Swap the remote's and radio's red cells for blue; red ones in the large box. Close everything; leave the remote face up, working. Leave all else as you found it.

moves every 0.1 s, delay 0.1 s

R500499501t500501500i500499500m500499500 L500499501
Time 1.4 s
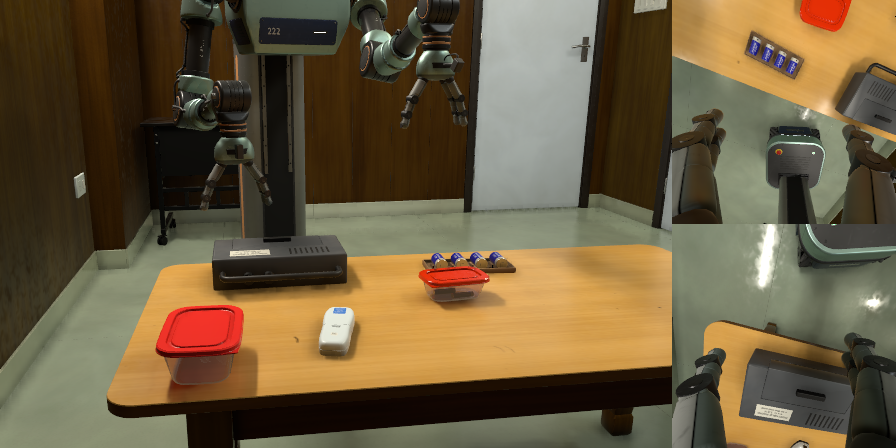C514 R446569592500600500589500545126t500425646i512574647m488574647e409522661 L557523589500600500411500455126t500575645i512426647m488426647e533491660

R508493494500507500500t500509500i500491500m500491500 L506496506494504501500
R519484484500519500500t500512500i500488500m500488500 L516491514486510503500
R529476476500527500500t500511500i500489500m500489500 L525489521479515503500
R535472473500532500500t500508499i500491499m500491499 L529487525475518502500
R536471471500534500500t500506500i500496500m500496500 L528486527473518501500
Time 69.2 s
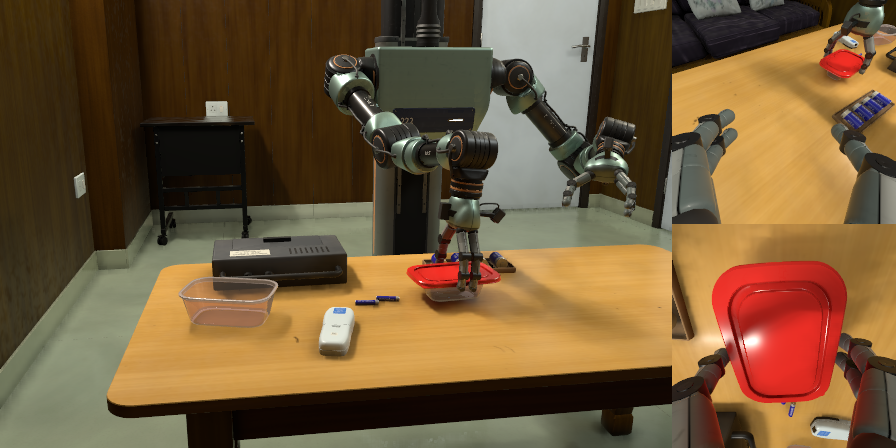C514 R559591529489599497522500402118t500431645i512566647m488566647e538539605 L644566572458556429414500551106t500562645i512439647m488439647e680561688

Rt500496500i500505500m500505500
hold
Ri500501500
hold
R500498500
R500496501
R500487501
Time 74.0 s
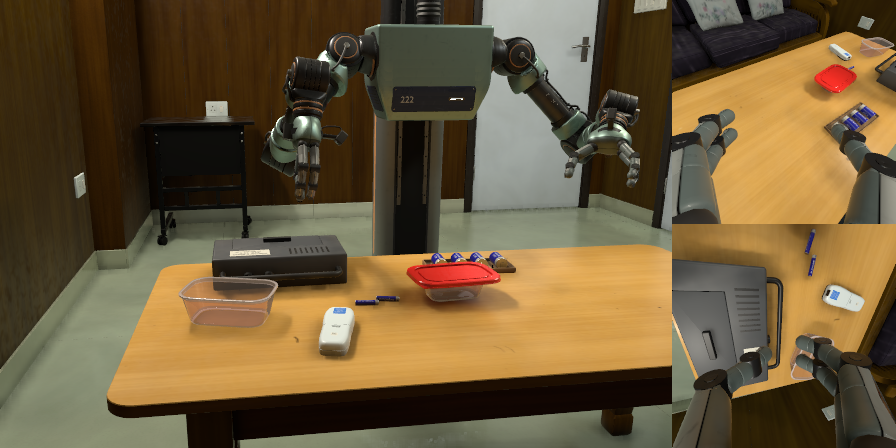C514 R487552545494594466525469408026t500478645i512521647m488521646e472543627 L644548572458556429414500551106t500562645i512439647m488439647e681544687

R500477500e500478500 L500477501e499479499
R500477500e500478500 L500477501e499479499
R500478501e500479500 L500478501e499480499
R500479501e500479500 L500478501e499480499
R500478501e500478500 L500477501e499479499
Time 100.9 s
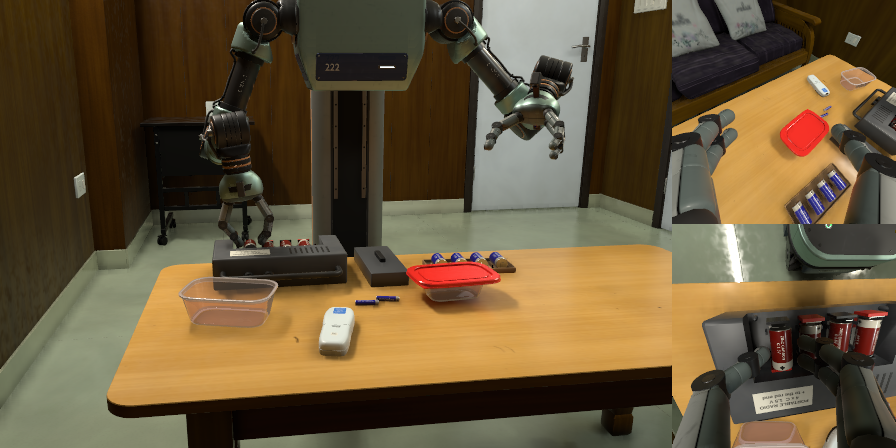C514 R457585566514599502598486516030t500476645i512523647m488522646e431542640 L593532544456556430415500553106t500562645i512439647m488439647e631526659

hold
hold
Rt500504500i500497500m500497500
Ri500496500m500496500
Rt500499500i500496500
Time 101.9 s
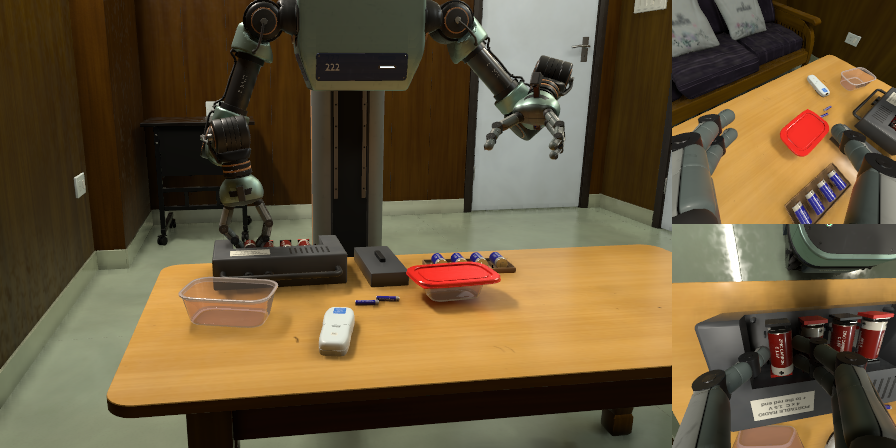C514 R458586566514599502598486516023t500476645i512516646m488516647e431542641 L593532544456556430415500553106t500562645i512439647m488439647e631526659

Rt500509497i500495498m500494498
Rt500515495i500491496m500490496
Rt500516494i500489495m500488495
Ri500488496m500488496
Rm500488496
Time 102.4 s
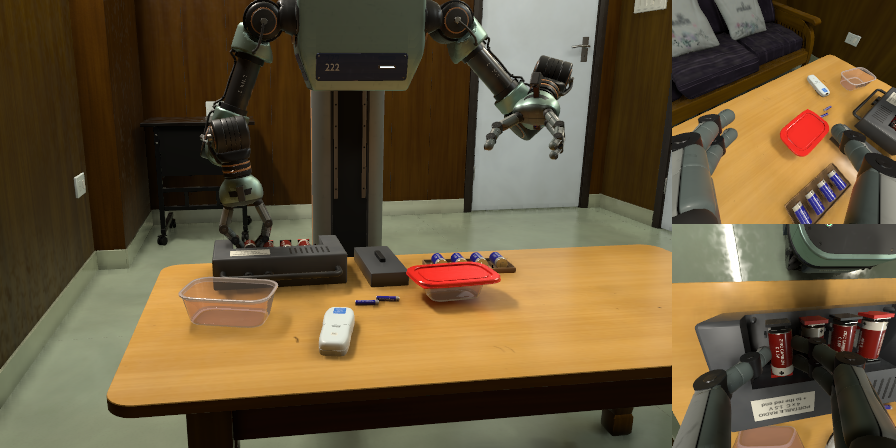C514 R458586566514599502598486516020t500478645i512515646m488516646e431542641 L593532544456556430415500553106t500562645i512439647m488439647e631526659

R499499501t500515495
hold
hold
R500494501
R500489501
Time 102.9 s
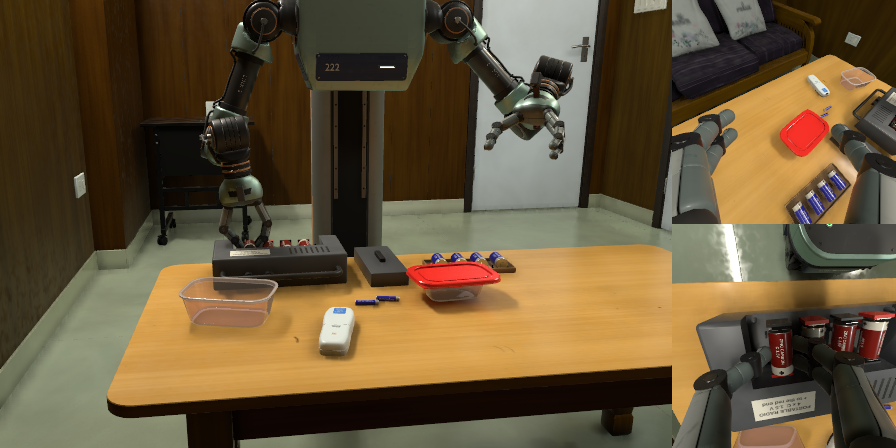C514 R457586566514599502598486516020t500479645i512515646m488515646e430542641 L593532544456556430415500553106t500562645i512439647m488439647e631526659

R500481500
R500478497500500501500
R497482482499502504500
R495489466499505507500
R494494453499507509500
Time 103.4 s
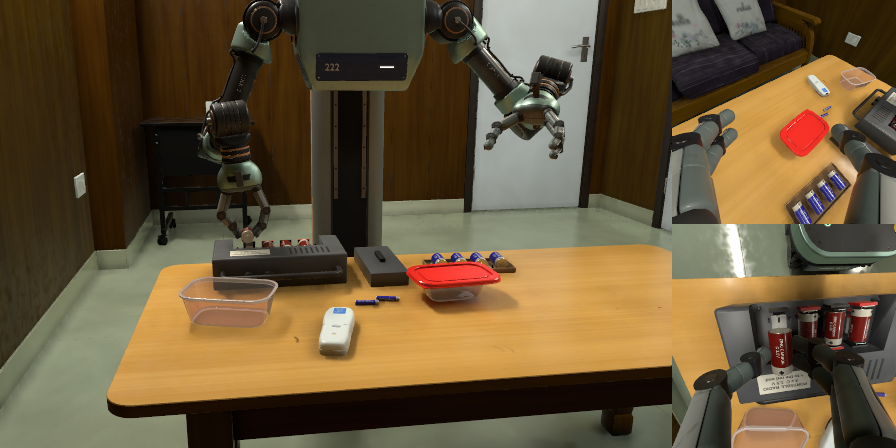C514 R456578559509600501599491513020t500479645i512515646m488515646e433542632 L592532544456556430415500553106t500562645i512439647m488439647e631526659

R494497449498507510500
R493498446497507511500
R492499445497507512500
R492499446497507511500
R493499445496508511500
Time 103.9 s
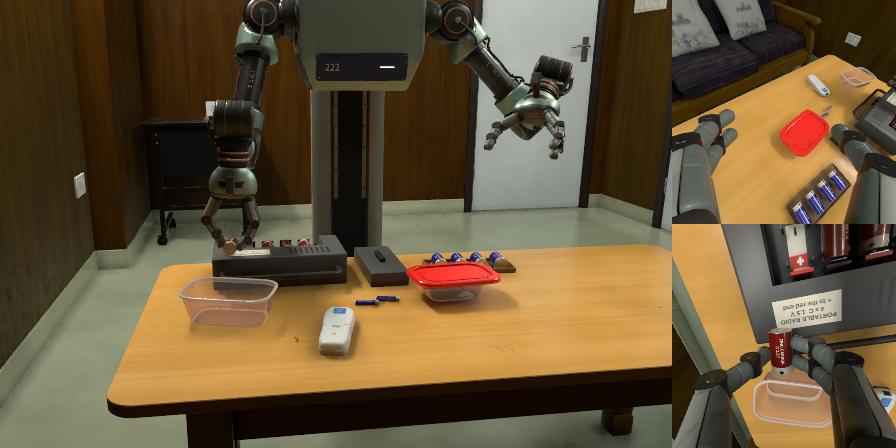C514 R452577532491600498600509500020t500479645i512515646m488515646e448538609 L593532544456556430415500553106t500562645i512439647m488439647e631526659

R493499446495508511500
R493500448495507511500
R493505452496506510500
R494510458496505509500
R496510472497504506500
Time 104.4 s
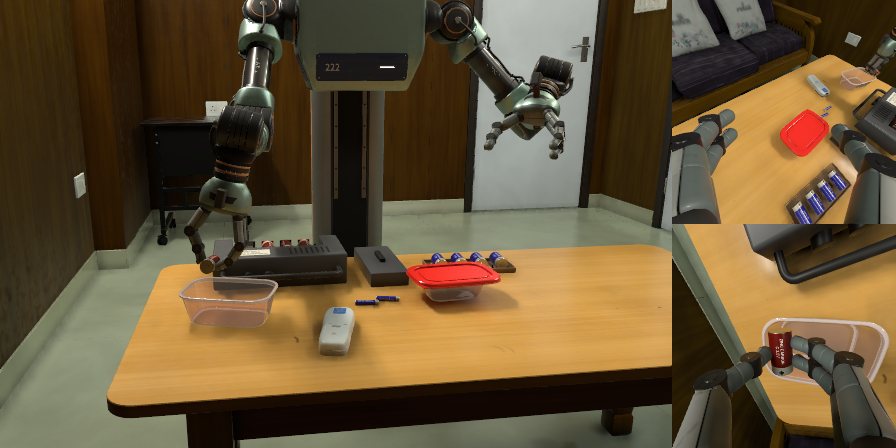C514 R448580506473596495596526487020t500479645i512515646m488515646e458524589 L593532544456556430415500553106t500562645i512439647m488439647e631526659

R497504487
hold
hold
hold
R500500501499500500500
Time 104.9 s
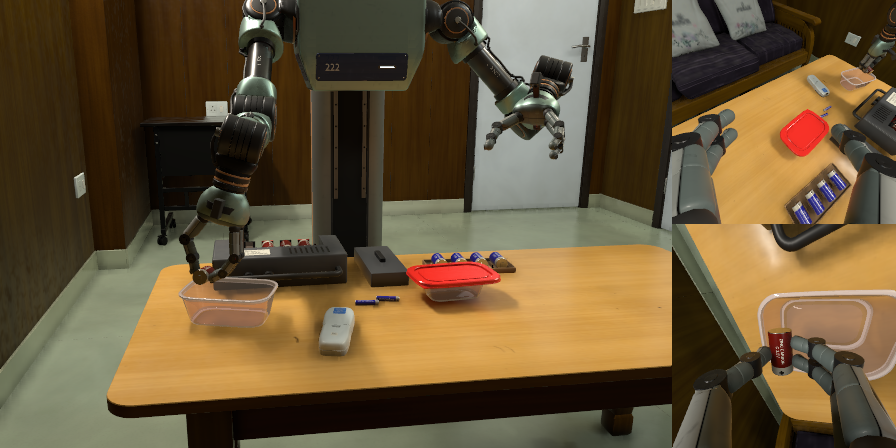C514 R448581503471595494595528485020t500479645i512515646m488515646e459521586 L593532544456556430415500553106t500562645i512439647m488439647e631526659

R501501501
R504507503499501500500
R506513504500502500500
R505520503
R501522501500501500500
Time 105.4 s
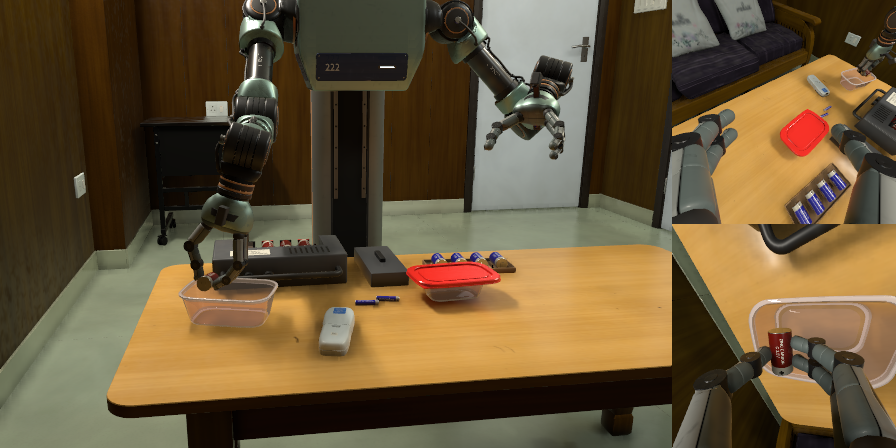C514 R449586504471595494595528484020t500479645i512515646m488515646e460522586 L593532544456556430415500553106t500562645i512439647m488439647e631526659

R499522501
R499520501i500488495
R500515501
R500509501
hold
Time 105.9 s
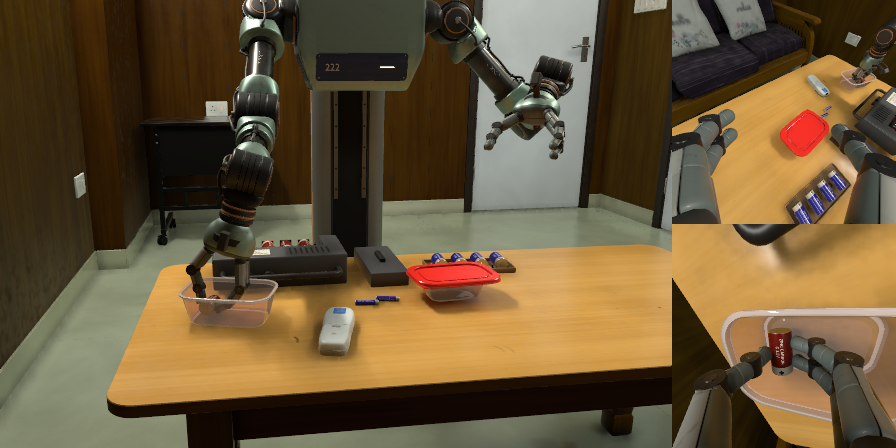C514 R449596504471595494594528483020t500479645i512515646m488515646e461520584 L593532544456556430415500553106t500562645i512439647m488439647e631526659

hold
R500500501
hold
hold
Rt500510497i500492497m500492497
Rt500502499i500498499m500498499
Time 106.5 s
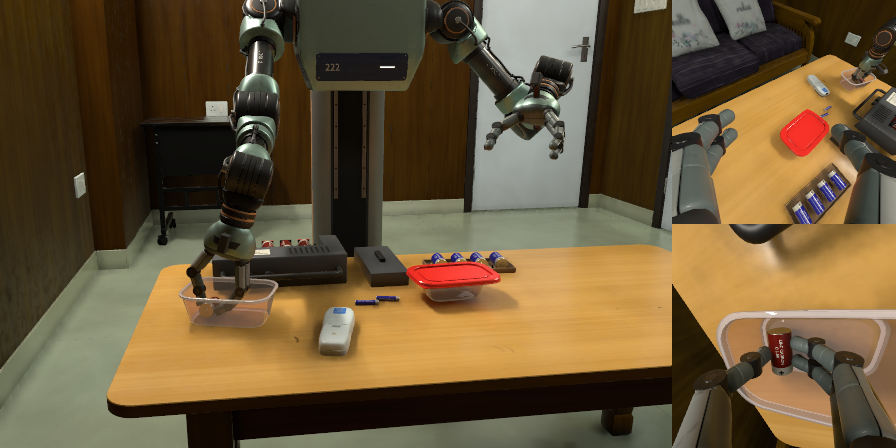C514 R449596504471595494594528483020t500478645i512514646m488515646e461519584 L593532544456556430415500553106t500562645i512439647m488439647e631526659

Rt500499500i500501500m500501500
Rt500498500i500503500m500503500
Rt500497500i500504500m500504500
hold
Ri500503500m500503500
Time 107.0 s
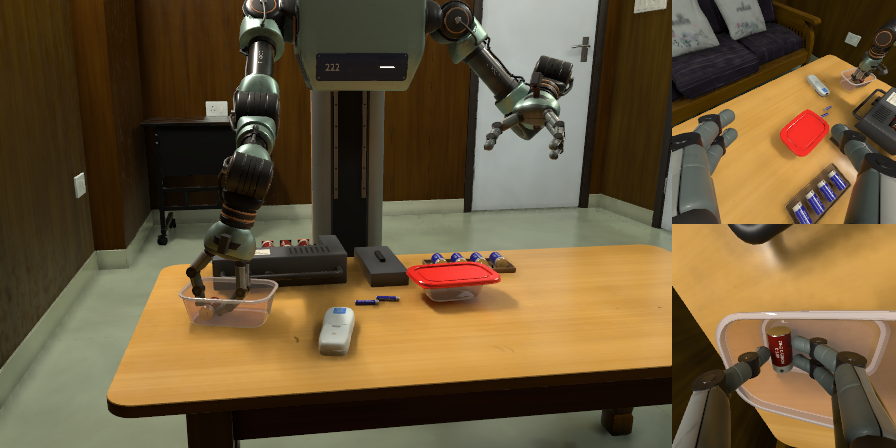C514 R449596504471595494595528483026t500475645i512518646m488518646e461520584 L593532544456556430415500553106t500562645i512439647m488439647e631526659

Rt500501500i500505500m500504500
R499496500
R499490500m500503500
R500482501
R500471501
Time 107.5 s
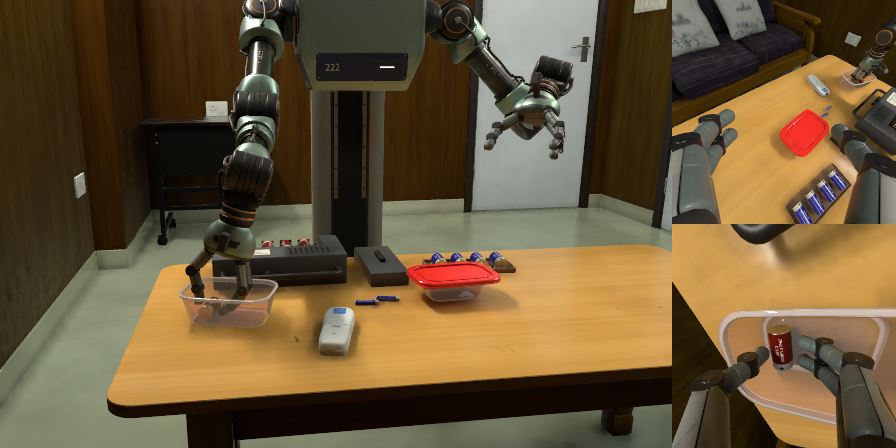C514 R449594504471595494595528483030t500475645i512523646m488523646e461521585 L593532544456556430415500553106t500562645i512439647m488439647e631526659

R500464505500500499500
R503466517502498496500
R507472532503496493500
R510480544504494490500
R511486551504493488500
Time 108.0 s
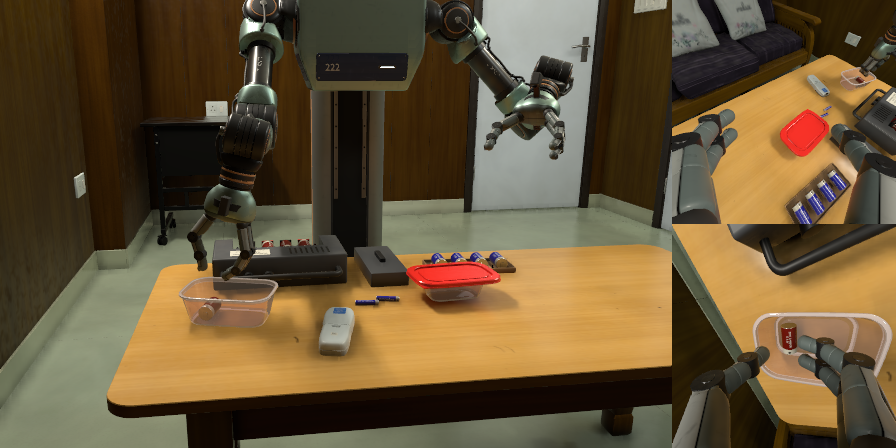C514 R452579512477597495597522487031t500475645i512523646m488523646e457531596 L593532544456556430416500553106t500562645i512439647m488439647e631526659

R512492554504492487500
R512496556504492487500
R513499558504492486500
R513501557504492486500
R513504557503492486500
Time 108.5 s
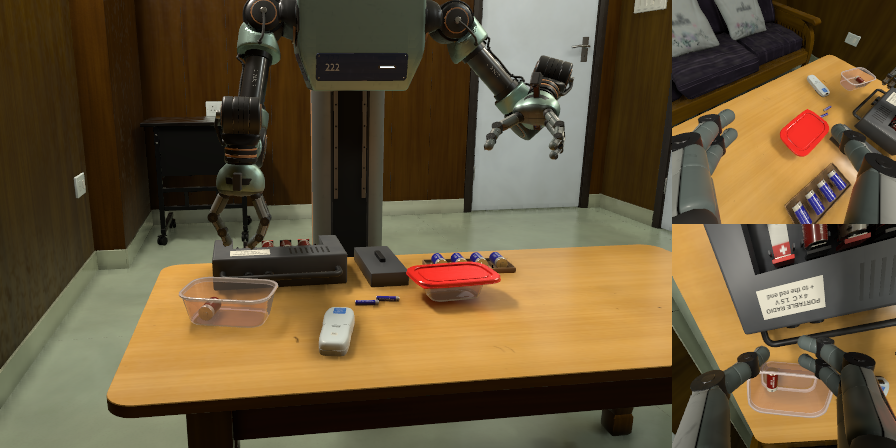C514 R459575540500600498600500502031t500475645i512523646m488523646e446541618 L593532544456556430416500553106t500562645i512439647m488439647e631526659

R513507556503492486500
R513511556502492485500
R512513551502492486500
R507508531
R503503512
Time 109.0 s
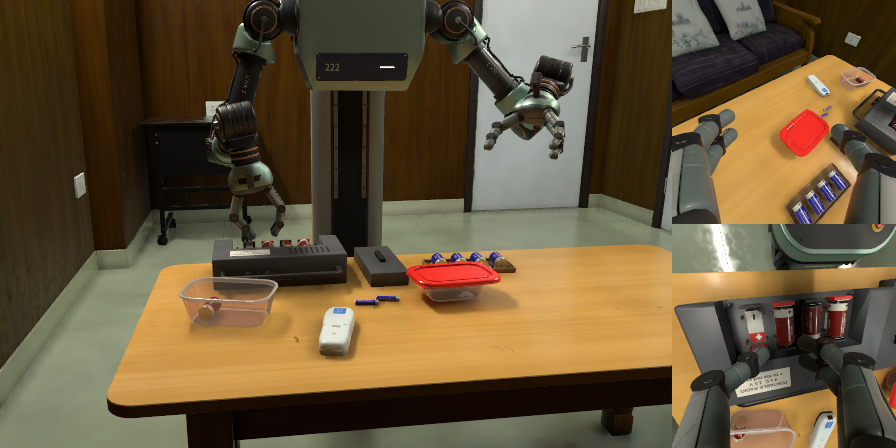C514 R466580567522597503596477515031t500475645i512523646m488523646e433543640 L592532544456556430416500553106t500562645i512439647m488439647e631526659

hold
R500501500501500499500
hold
hold
R500510501
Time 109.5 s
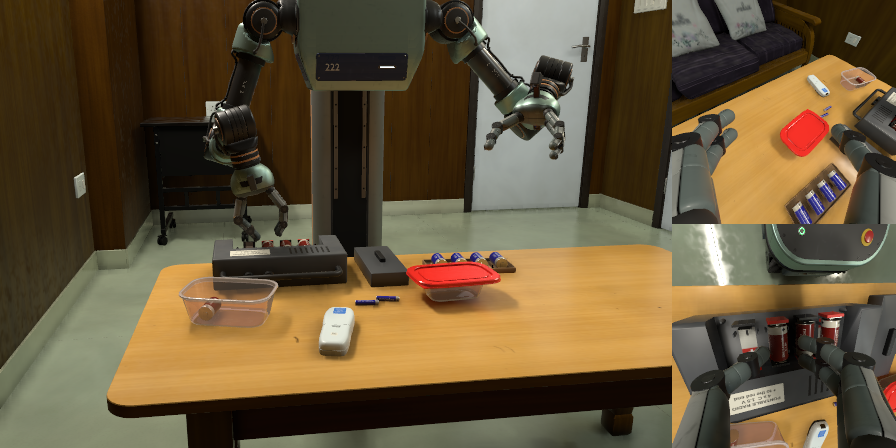C514 R466580568524597504596476515031t500475645i512523646m488523646e433543640 L593532544456556430415500553106t500562645i512439647m488439647e631526659

R499521501499501500500t500504499i500498499m500497499
R500522501t500500501i500501500m500501500
R500515501t500503499i500498500m500497500
R500507500500500500500t500499501i500500501m500500501
hold
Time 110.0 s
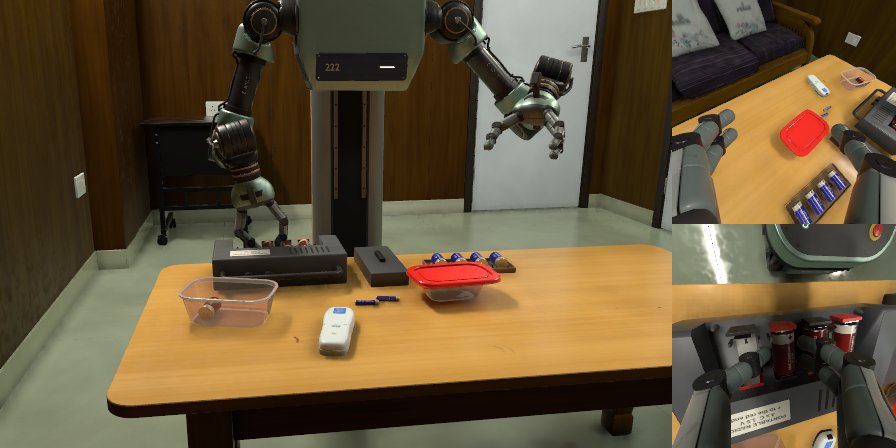C514 R466588568524597503596476515027t500477645i512521646m488522646e435543642 L593532544456556430415500553106t500562645i512439647m488439647e631526659

hold
Ri500502501m500502500
Rt500503500i500497500m500496500
Rt500505500i500496500m500495500
hold
Rt500502499i500499500m500498499
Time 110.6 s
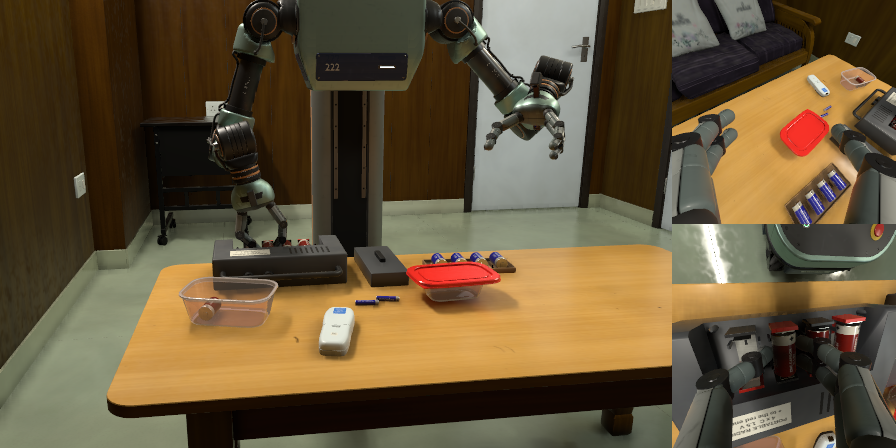C514 R466588568524597503596476515023t500480646i512520647m488520647e435543642 L593532544456556430415500553106t500562645i512439647m488439647e631526659

Rt500508497i500494498m500494498
Rt500514494i500490496m500489496
Rt500515494i500488496m500488496
Rt500515494i500488496m500487496
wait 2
R500494501
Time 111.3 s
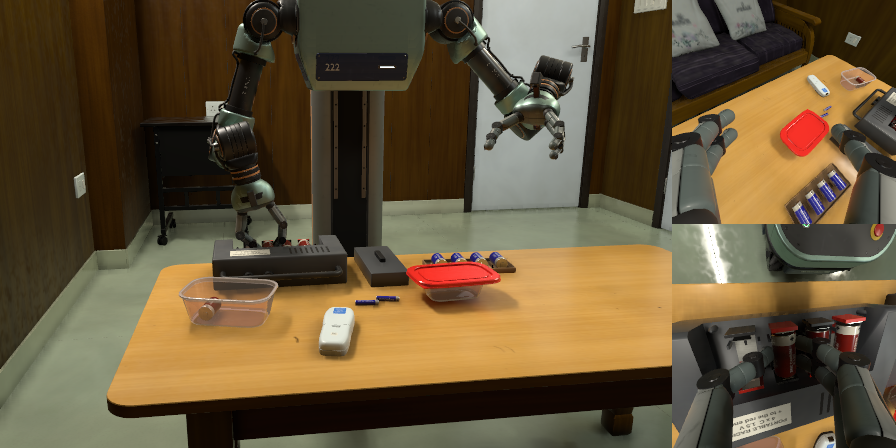C514 R466589568524597504596476515020t500481645i512519646m488519646e435543642 L593532544456556430415500553106t500562645i512439647m488439647e631526659

R500488501
R500480500
R499473496
R499470480499503500500
R499472464498505499500
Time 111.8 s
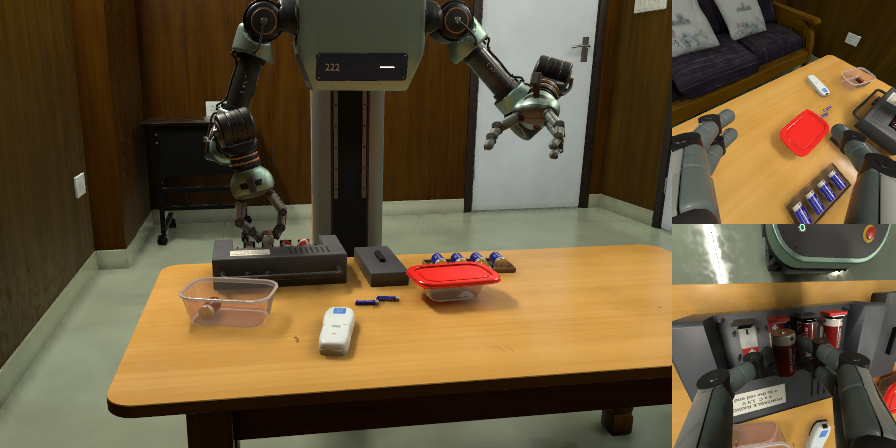C514 R466579565524597503596476514020t500481645i512519646m488519647e433542638 L593532544456556430415500553106t500562645i512439647m488439647e631526659

R499475451498507499500
R499481448498507499500
R500488445497507498500
R499494443496507498500
R498498443497507498500
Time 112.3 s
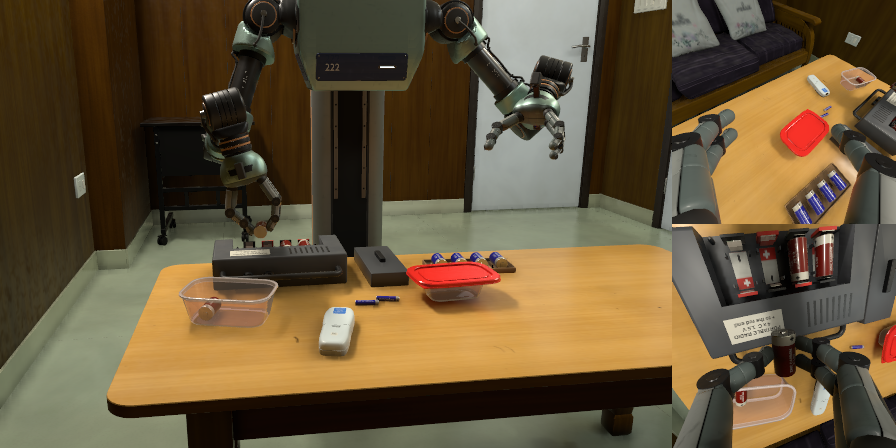C514 R465571538527596496596474503020t500481645i512519646m488519647e438538615 L593532544456556430415500553106t500562645i512439647m488439647e631526659

R499501443497508499500
R499507445497508499500
R499513446496507498500
R499520451496506498500
R499524455497506499500
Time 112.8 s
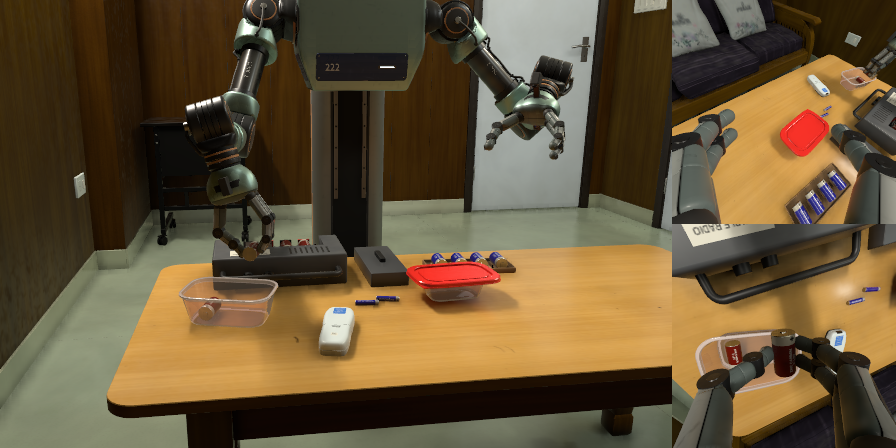C514 R465576510529595489595470492020t500481645i512519646m488519647e446529595 L593532544456556430415500553106t500562645i512439647m488439647e631526659

R499518469498504500500
R499508486498502500500
hold
hold
hold
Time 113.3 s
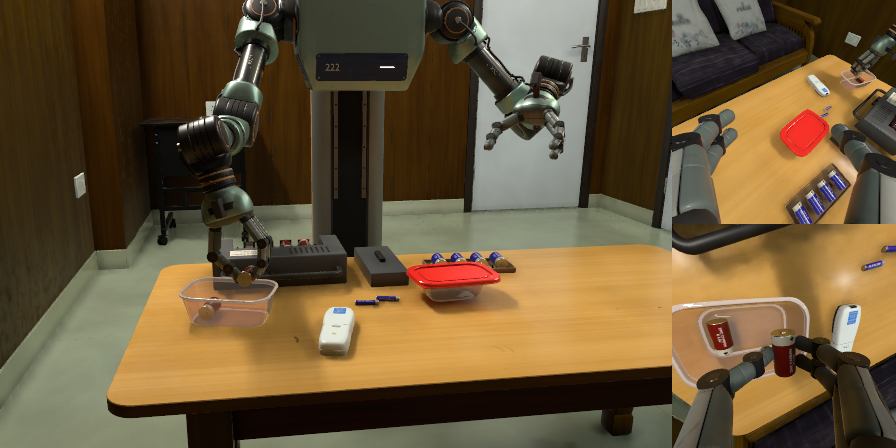C514 R465581502529595486595469489020t500481645i512519646m488519647e448524589 L592532544456556430415500553106t500562645i512439647m488439647e631526659

hold
R499508501
R499516501
R499521501
R500522500
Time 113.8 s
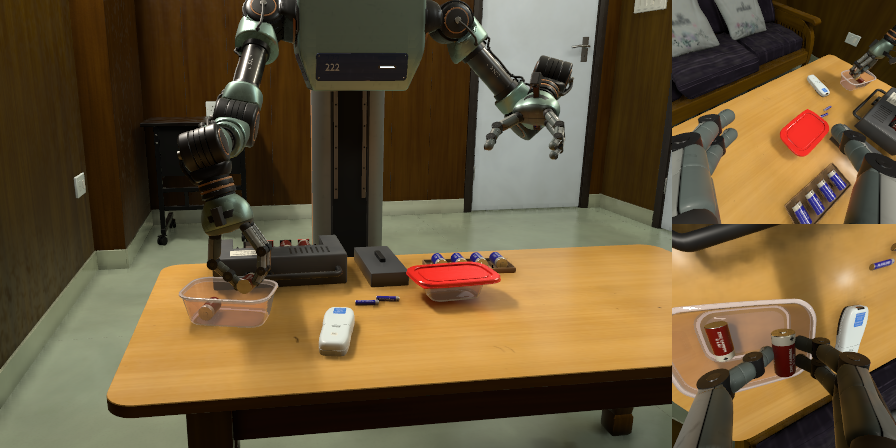C514 R464586502529595486595469489020t500481645i512519646m488519647e449524589 L593532544456556430415500553106t500562645i512439647m488439647e631526659

R500521500
R500520501
R500515501
R500509501
R500504500
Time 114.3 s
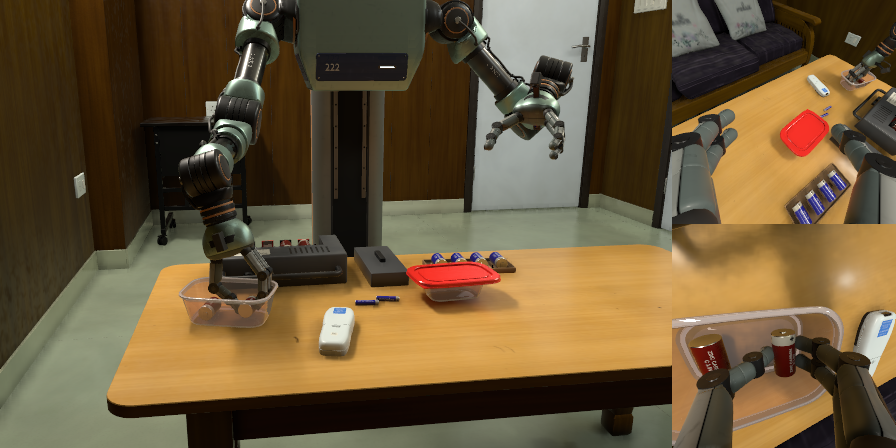C514 R465596501529595486595469489020t500481645i512519646m488519647e450522587 L593532544456556430415500553106t500562645i512439647m488439647e631526659

R499501501
hold
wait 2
Rt500511496i500491497m500490496
Rt500504499i500497499m500497499
Rt500499500i500501500m500501500
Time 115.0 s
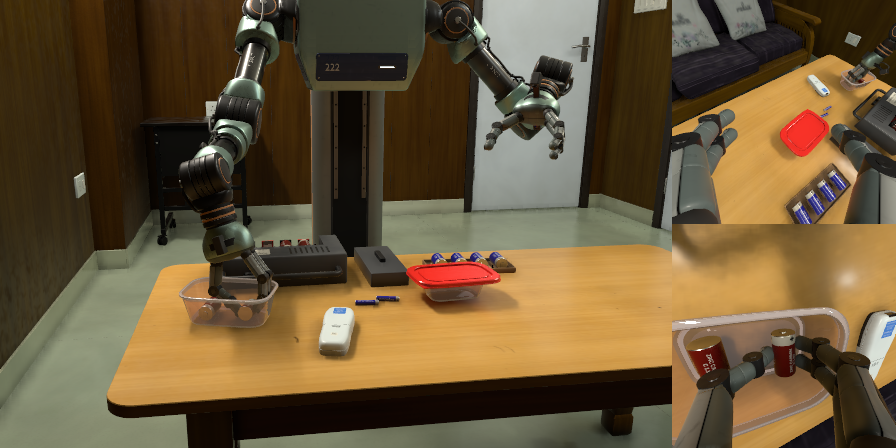C514 R464596502529595486595470489021t500481645i512519646m488519646e450522587 L593532544456556430415500553106t500562645i512439647m488439647e631526659

Rt500498500i500502500m500502500
Rt500497500i500503500m500503500
hold
Ri500503500
hold
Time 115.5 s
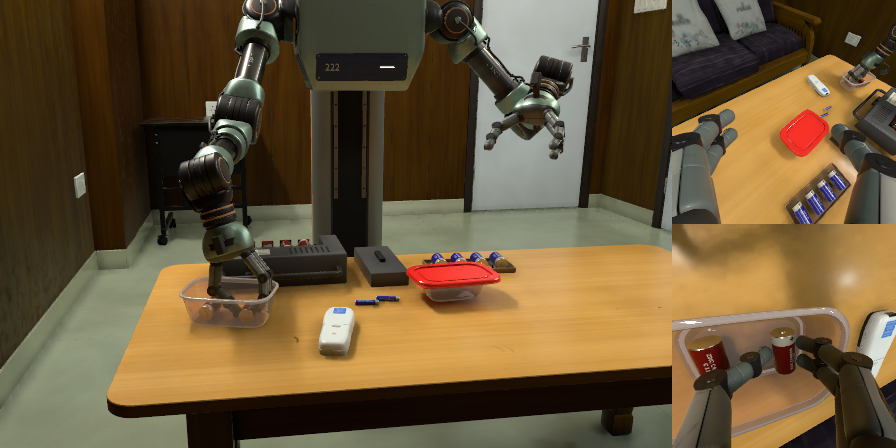C514 R464596502529595486595470489027t500478645i512521646m488522647e450522587 L593532544456556430415500553106t500562645i512439647m488439647e631526659

R500497501
R500491501
R500483501
R500472500i500499500m500501500
R500464503t500499500i500500501
